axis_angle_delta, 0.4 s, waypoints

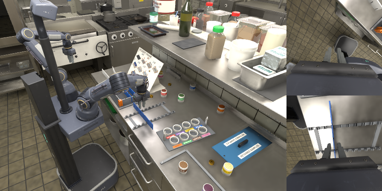R 384 -357 106, 0 0 -100, 97 -25 0, 21. L 259 399 251, 0 0 -100, 30 -96 0, 18. Base. Camera -381 -1156 1009, 57 58 -59, 71 -70 0

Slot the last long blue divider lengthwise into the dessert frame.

right position: -0.6 -1.5 -0.1; rotation: -0.89 0.35 -0.28 0.2
base: 0.0 0.0 0.0
